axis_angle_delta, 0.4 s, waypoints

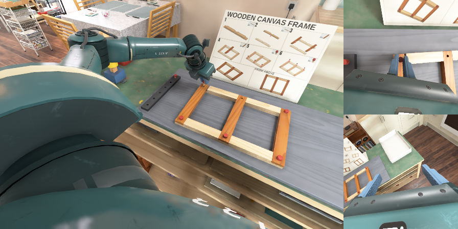R 376 -346 1287, 76 3 -65, -1 -100 -6, 110. L 577 442 924, 53 5 -85, 9 -100 0, 13. Base. Head 51 46. Camera 81 62 1336, 44 54 -72, 77 -64 0

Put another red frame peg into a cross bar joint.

right position: 0.0 0.0 0.0
left position: 0.2 -0.4 -0.7; gripper: 0.0
